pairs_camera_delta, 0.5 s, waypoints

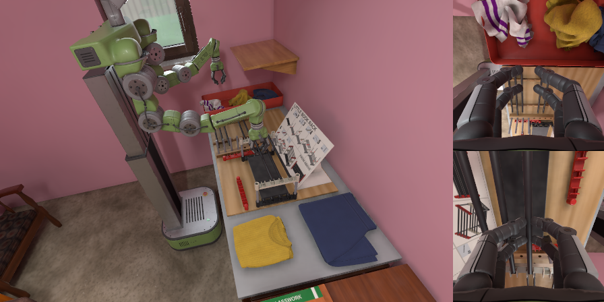R 175 -5 1141, 18 76 63, -97 24 -1, 5, tips 18 -10 146, 18 11 145, -18 11 145, -18 -10 146. L -52 -514 1599, 13 74 65, 98 -21 4, 18, tips 18 17 147, 18 -17 146, -18 -17 146, -18 17 146. Base. Camera 952, -13 -74 -66

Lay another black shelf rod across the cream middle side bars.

R: position x=+0 y=+5 z=+3 rotation rx=+1.2 ry=-0.4 rz=+0.2 grip=-5 thumb thumb_x=+0 thumb_y=+12 thumb_z=-6 index index_x=+0 index_y=-19 index_z=-9 middle middle_x=+0 middle_y=-18 middle_z=-9 ring ring_x=+0 ring_y=+18 ring_z=-9 | L: position x=+0 y=+0 z=+0 grip=+1 thumb thumb_x=+0 thumb_y=-1 thumb_z=+0 index index_x=+0 index_y=+0 index_z=+0 middle middle_x=+0 middle_y=+1 middle_z=+0 ring ring_x=+0 ring_y=+0 ring_z=+0 | base forward=+0 left=+0 turn_left=+0.0
